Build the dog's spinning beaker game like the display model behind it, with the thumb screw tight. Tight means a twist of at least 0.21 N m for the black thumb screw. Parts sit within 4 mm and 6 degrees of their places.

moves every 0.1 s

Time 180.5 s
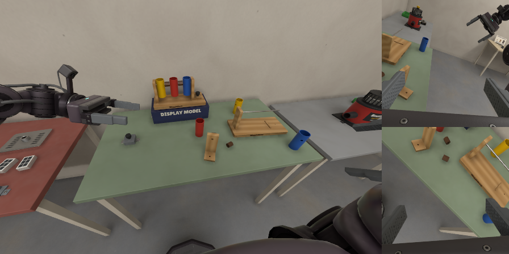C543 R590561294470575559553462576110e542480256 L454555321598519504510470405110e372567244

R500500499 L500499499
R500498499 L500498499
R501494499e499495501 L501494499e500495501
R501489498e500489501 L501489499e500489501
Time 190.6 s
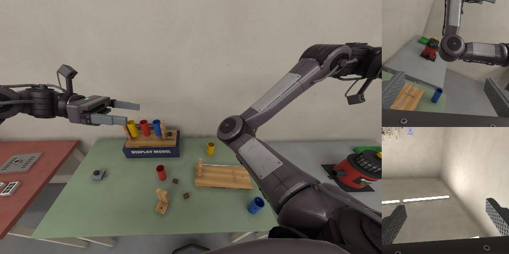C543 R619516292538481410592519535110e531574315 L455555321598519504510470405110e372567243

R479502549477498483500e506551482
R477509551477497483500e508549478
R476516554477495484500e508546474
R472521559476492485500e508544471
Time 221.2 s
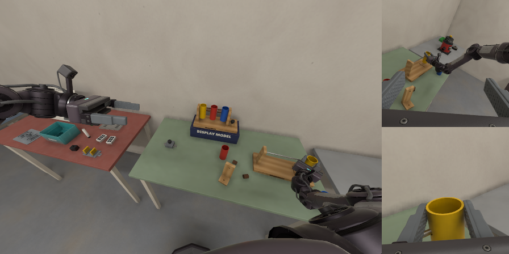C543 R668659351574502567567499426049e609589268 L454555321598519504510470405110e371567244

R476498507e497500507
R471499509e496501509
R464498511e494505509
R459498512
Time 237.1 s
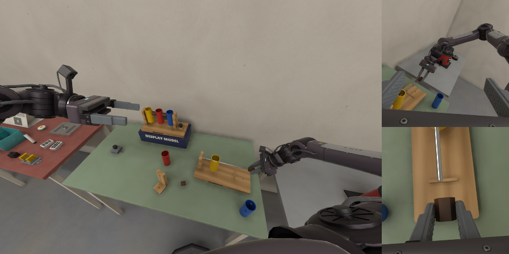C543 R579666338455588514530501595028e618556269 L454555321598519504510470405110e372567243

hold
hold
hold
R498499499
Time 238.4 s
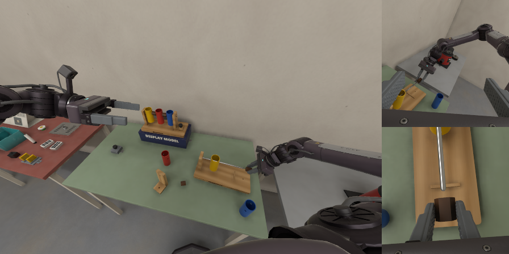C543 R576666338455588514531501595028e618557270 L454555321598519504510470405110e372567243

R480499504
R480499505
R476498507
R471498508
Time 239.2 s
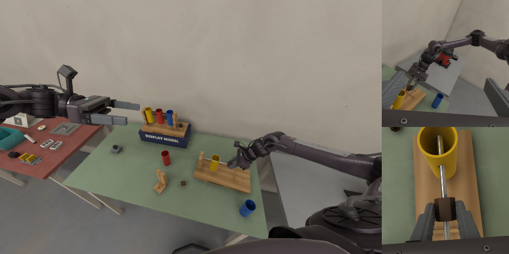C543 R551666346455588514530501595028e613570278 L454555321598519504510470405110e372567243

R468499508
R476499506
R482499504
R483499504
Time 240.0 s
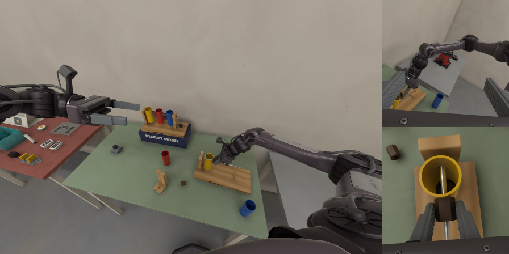C543 R531666352455588514530501595028e604580286 L454555321598519504510470405110e372567243

R493499500
hold
R500499499
hold
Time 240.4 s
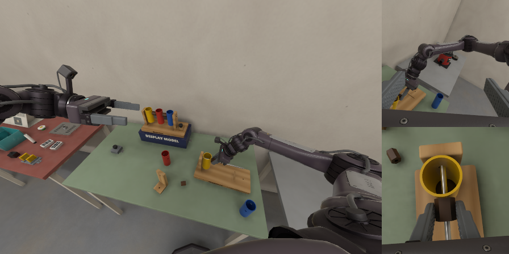C543 R529666353455588514531500595028e604581287 L454555321598519504510470405110e372567243

hold
hold
R500499499500500500510
hold
hold
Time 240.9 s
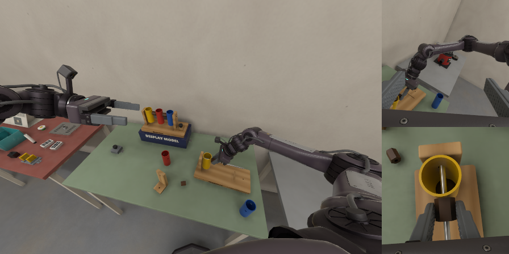C543 R529666353455588514531501595028e603581287 L454555321598519504510470405110e372567243

hold
hold
hold
R500496498
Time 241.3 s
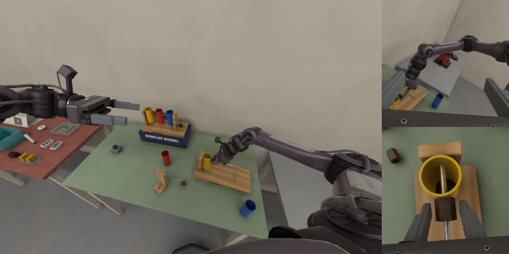C543 R529666353455588514531501595038e603581287 L454555321598519504510470405110e372567243

R502490498
R502480498501501500500
R499468498501502501500
R492463498501503502536
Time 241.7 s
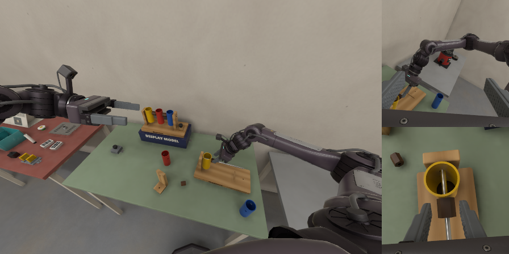C543 R529658352455588515532500595038e606577286 L454555321598519504510470405110e372567243

R481465501501505504500
R468473503502508506500
R456481505503511507500e490508510
R448488505504513508500
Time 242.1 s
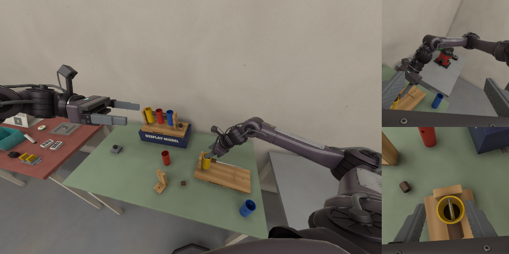C543 R516646354450584524543500590062e605577288 L454555321598519504510470405110e372567243

R446492506505514509500
R447498505505514509500
R448504506506514509500
R450510506507514508500
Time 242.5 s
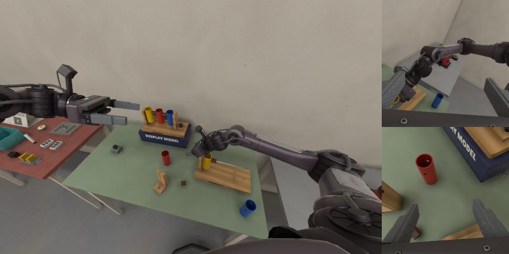C543 R493645358447574541561500579074e596587292 L454555321598519504510470405110e372567243

R452517505507513507500
R454523505506513507500
R458528505506512506500
R463530504506510505500
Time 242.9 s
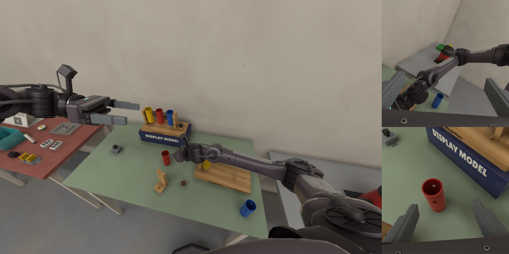C543 R472655361449565557575501566074e581601293 L454555321598519504510470405110e372567243

R467530504506509504500
R476526502505507503500
R485518501504505502500
R494510501
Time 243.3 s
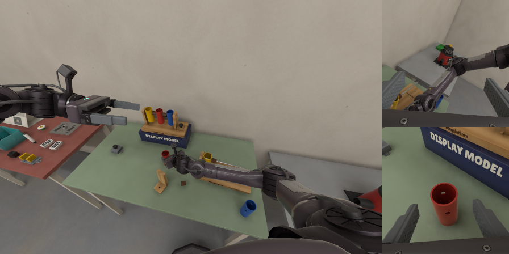C543 R462665362452559566581501558074e568608293 L455555321598519504510470405110e372567243

R499503500501501500500
R501500499
hold
hold
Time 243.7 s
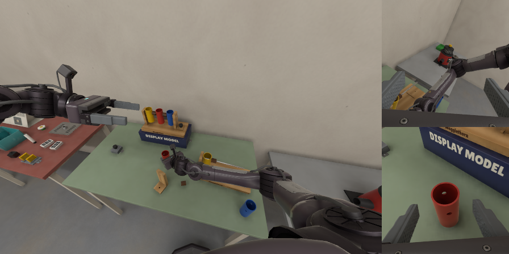C543 R460666362454558567582500557074e566609293 L454555321598519504510470405110e372567243

hold
hold
R503499500
hold
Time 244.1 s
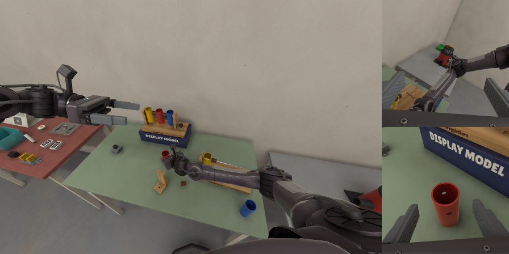C543 R460666362453558567582500557074e567609293 L454555321598519504510470405110e372567243

hold
hold
hold
hold
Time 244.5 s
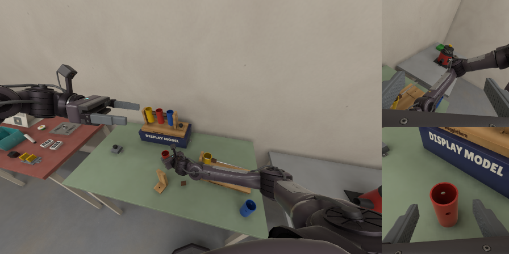C543 R461666363453558567582500557074e567609293 L454555321598519504510470405110e372567243

hold
hold
hold
hold
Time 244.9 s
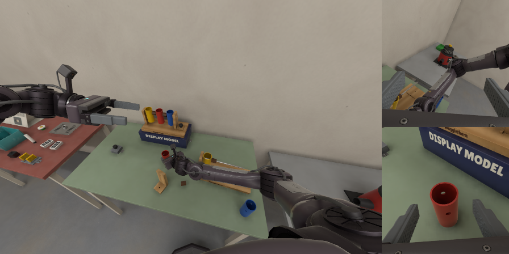C543 R461666362453558567582500557074e567609293 L454555321598519504510470405110e372567243

hold
hold
R499502501
R496506505500500500490
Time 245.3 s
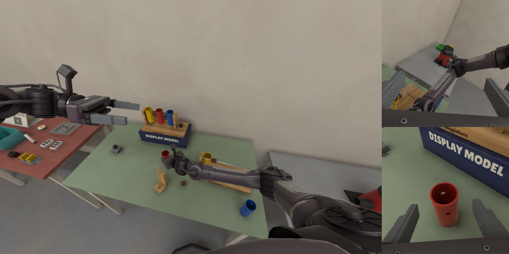C543 R461666363453558567582500557074e566609293 L454555321598519504510470405110e372567243

R491511510
R489515515500501500500
R489514515
R491511513
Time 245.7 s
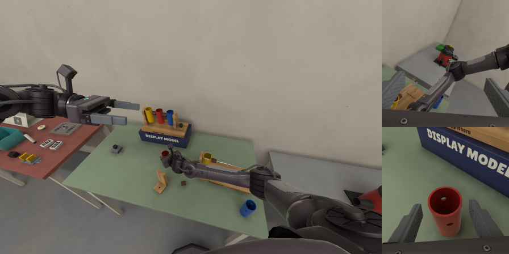C543 R456673369454558567583500556064e558610294 L455555321598519504510470405110e372567243

R494507509
R497505505
R500502502
hold
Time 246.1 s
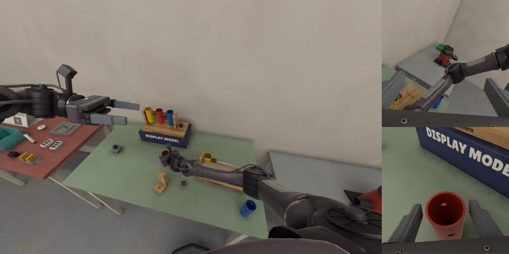C543 R454676372454558567583500556064e553610295 L455555321598519504510470405110e372567243

R501498500
R501498500500500500479
hold
R501499499
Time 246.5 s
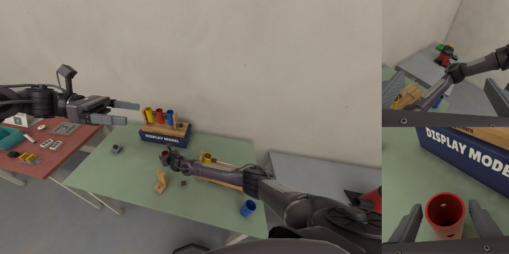C543 R454675372454558567583500556064e553610295 L455555321598519504510470405110e372567243

hold
hold
hold
hold
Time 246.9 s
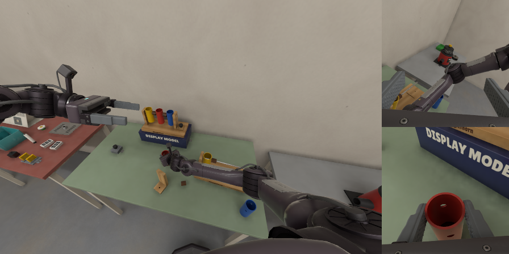C543 R454675372454558567583500556049e553610295 L455555321598519504510470405110e372567243

R501499499501500500492
hold
hold
hold
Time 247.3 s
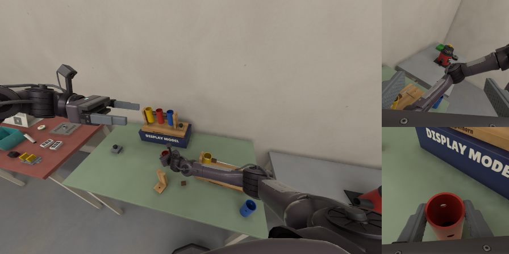C543 R454675372454557568583500556049e553610295 L455555321598519504510470405110e372567243

hold
hold
hold
hold
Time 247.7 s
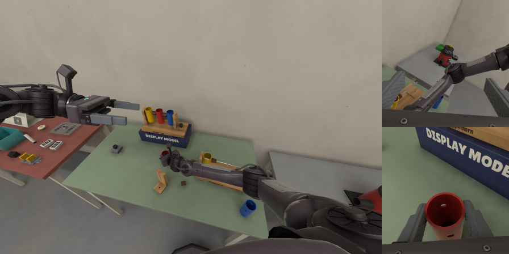C543 R453675372454557568583500556049e553610295 L455555321598519504510470405110e372567243

hold
hold
hold
hold
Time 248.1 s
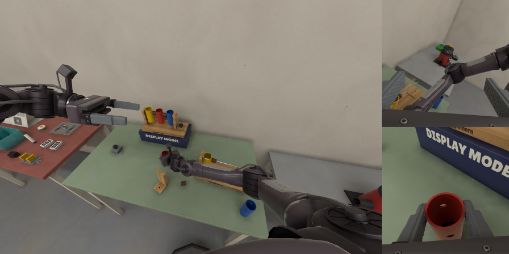C543 R453675372454557568583500556049e553610295 L455555321598519504510470405110e372567243

hold
hold
hold
hold
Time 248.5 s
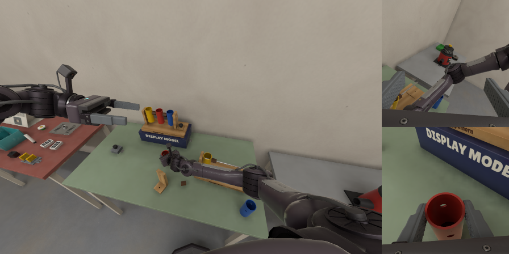C543 R453675372454557568583500556049e553610295 L455555321598519504510470405110e372567243

hold
hold
hold
hold
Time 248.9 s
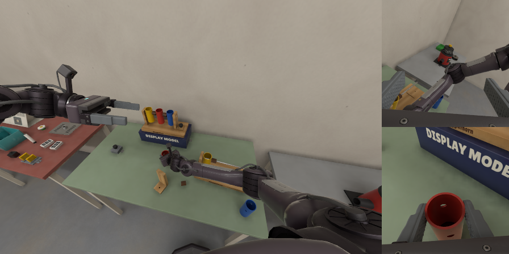C543 R453675372454557568583500556049e553610295 L455555321598519504510470405110e372567243

hold
R501493499
R502486498
R507477492
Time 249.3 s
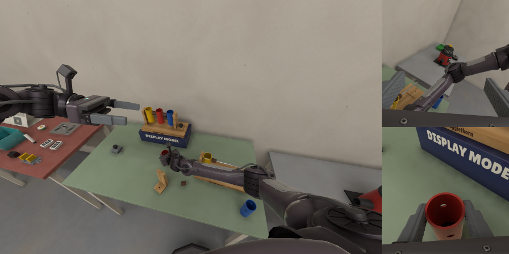C543 R454673372454557568583500556049e554609295 L455555321598519504510470405110e372567243

R514472484500499501500
R522473473
R528477466500498500500
R534481464500497500500
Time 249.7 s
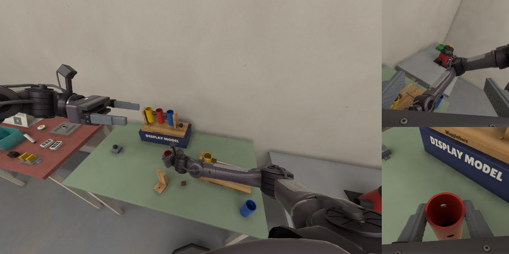C543 R462662361453557567582500558049e570607293 L455555321598519504510470405110e372567243

R538484467500496500500
R542488471500496500500
R545491475500496500500
R547494479500496500500
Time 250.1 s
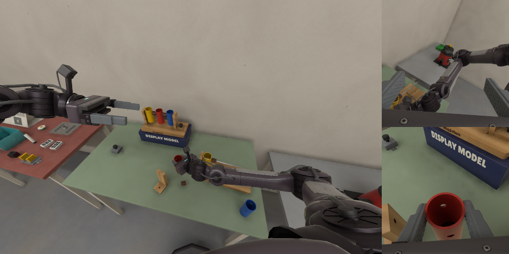C543 R479656348449558564578500562049e590599287 L454555321598519504510470405110e372567243

R549496481500495500500
R550498483500495500500
R550499484500495501500
R550500485500495501500
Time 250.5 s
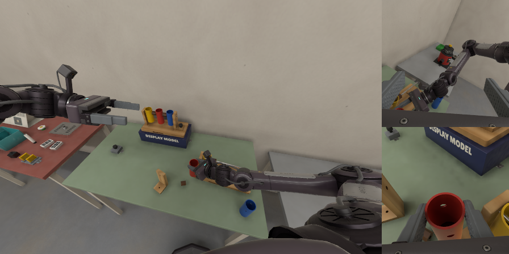C543 R501655341444558560573501568049e607584279 L454555321598519504510470405110e372567243

R550500486501495500500
R549499486501495500500
R549500485500495500500
R550500485500495500500
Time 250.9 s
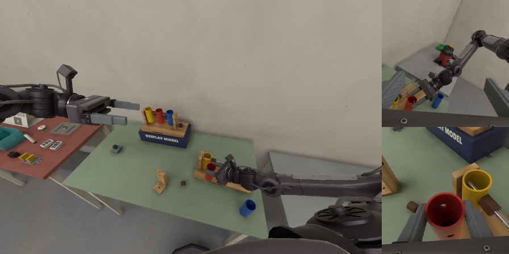C543 R523655335440557555568501573049e617566271 L454555321598519504510470405110e372567244

R549500486500495500500
R549500486500495500500
R550500486500495500500
R549499486500495500500
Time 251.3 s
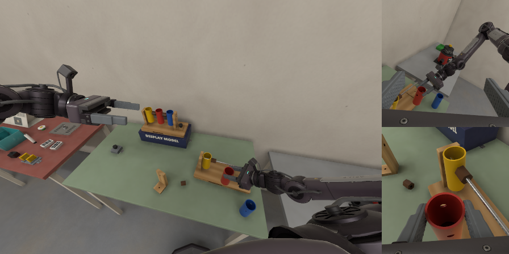C543 R544655329435557550562501578049e619551266 L454555321598519504510470405110e372567244

R549500486500495500500
R550501488501495500500
R550502493501494500500
R546505501500494500500
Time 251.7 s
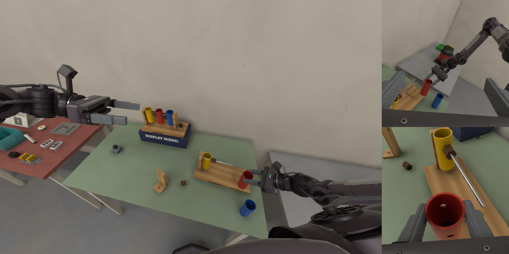C543 R567656324431557545555501583049e619544264 L454555321598519504510470405110e372567244

R540508512500494500500
R527510522500494500500
R514510529500495500500
R504508524
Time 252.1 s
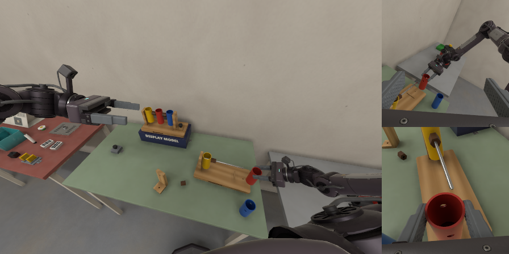C543 R579659331428557539548501588049e619552266 L454555321598519504510470405110e371567244

R500505515500499499500
R499501506
hold
hold
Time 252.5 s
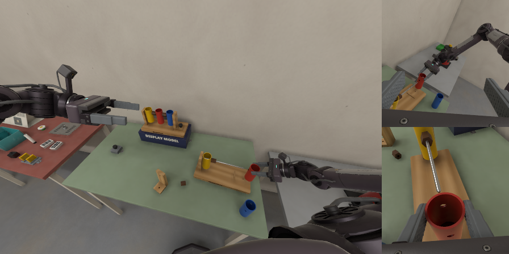C543 R580662337427557537547501589049e619555267 L454555321598519504510470405110e372567243

hold
hold
hold
R498499498
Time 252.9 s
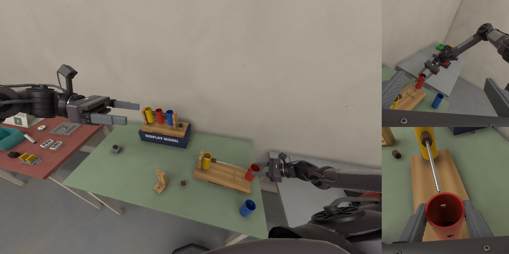C543 R580662337427557538547501588049e619555267 L454555321598519504510470405110e371567244

R497499498
hold
hold
hold
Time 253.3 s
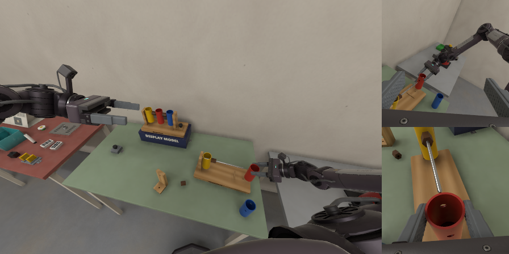C543 R579662337427557538547501588049e619555267 L454555321598519504510470405110e372567244

hold
hold
R495498500
R489497502
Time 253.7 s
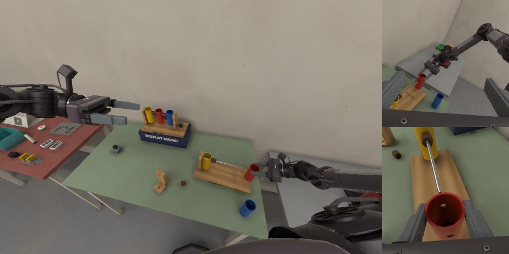C543 R578662338427557538547501588049e619555267 L454555321598519504510470405110e371567244

R484498503
R482498504
R482498504
R482499504
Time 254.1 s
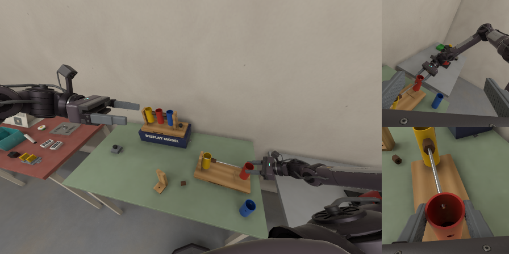C543 R572661340427557538547501588049e619556268 L454555321598519504510470405110e372567244

R482499504
R482498505
R481498505
R479499505
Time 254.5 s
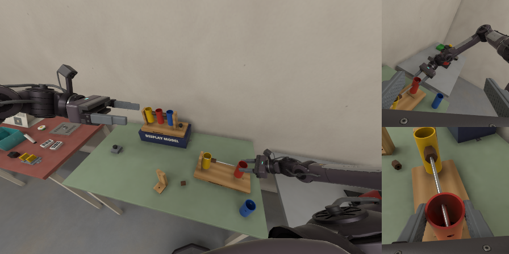C543 R564661342427557538547501588049e618558268 L454555321598519504510470405110e372567244

R473499507
R466498509
R462498510
R462499510
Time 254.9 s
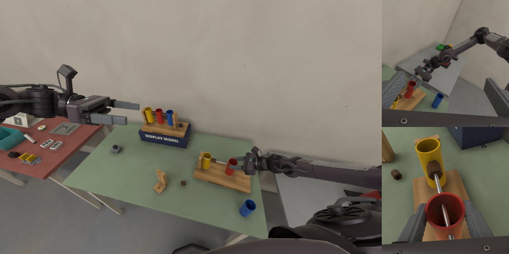C543 R550661347427557538547501588049e617563271 L454555321598519504510470405110e372567244

R467499508
R474498507
R482499504
R488499502
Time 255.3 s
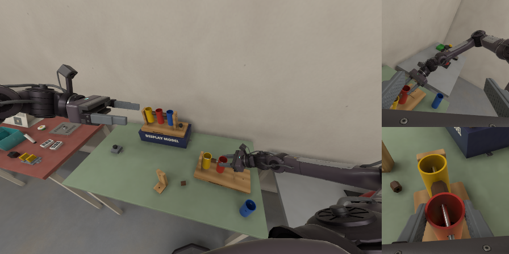C543 R538662350427557538547501588049e615569273 L454555321598519504510470405110e372567243

hold
R498499499
hold
hold
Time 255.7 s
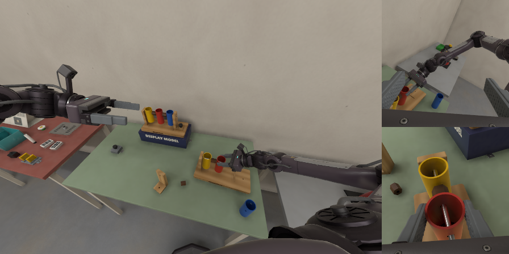C543 R537662351427557538547501588049e615570274 L454555321598519504510470405110e372567243

hold
hold
hold
hold
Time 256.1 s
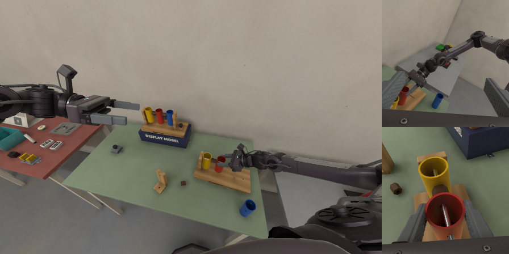C543 R537662351427557538547501588049e615570274 L454555321598519504510470405110e372567243

hold
hold
hold
hold
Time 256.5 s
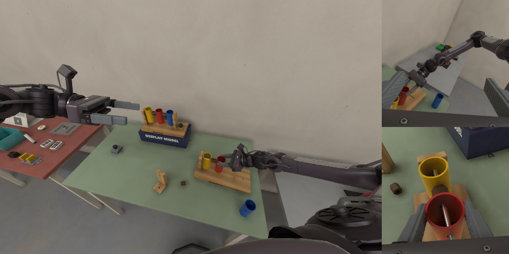C543 R537662351427557538547501588049e615570274 L454555321598519504510470405110e372567243

hold
hold
hold
hold
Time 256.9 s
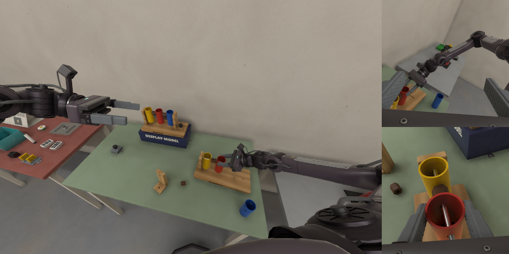C543 R537662351427557538547501588049e615570274 L454555321598519504510470405110e372567243

hold
hold
hold
hold
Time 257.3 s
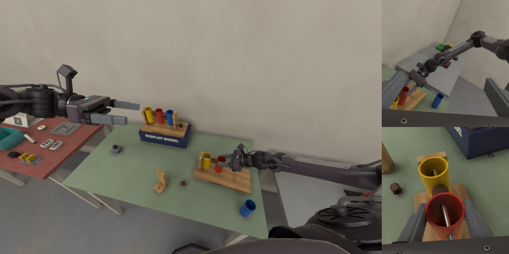C543 R537662351427557538547501588049e615570274 L454555321598519504510470405110e372567243

R500499499500500500510
hold
hold
hold
